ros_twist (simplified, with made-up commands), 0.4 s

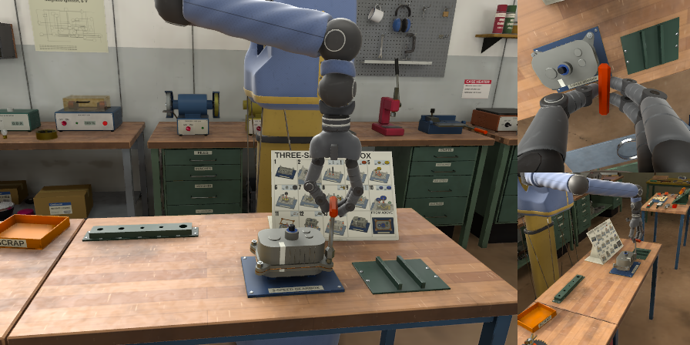R 843 -43 210, 0 5 -100, 28 96 5, 12, tips 0 -17 177, 15 16 178, -15 18 177. Base. Camera 1659 -273 552, -95 6 -31, 6 100 2

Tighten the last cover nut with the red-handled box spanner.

twist: {linear: {x: 0.002, y: 0.001, z: 0.000}, angular: {x: 0.00, y: 0.00, z: 1.84}}
gripper: {position: 0.000}
thumb: {thumb_x: 0.000, thumb_y: 0.000, thumb_z: 0.000}
index: {index_x: 0.000, index_y: 0.000, index_z: 0.000}
middle: {middle_x: 0.000, middle_y: 0.000, middle_z: 0.000}
cmd_vel: {linear: {x: 0.000, y: 0.000}, angular: {z: 0.000}}
